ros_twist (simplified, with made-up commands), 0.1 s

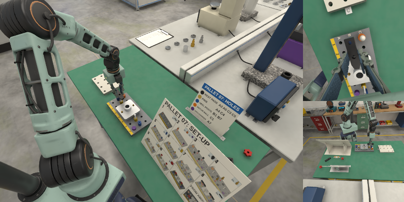R 468 202 979, 3 5 -100, 91 -41 0, 26. Base. Camera 11 -274 1655, 56 31 -77, 47 -88 -2

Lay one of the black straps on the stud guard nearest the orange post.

twist: {linear: {x: -0.002, y: 0.002, z: -0.017}, angular: {x: 0.00, y: 0.00, z: 0.00}}
gripper: {position: 0.002}
cmd_vel: {linear: {x: 0.000, y: 0.000}, angular: {z: 0.00}}
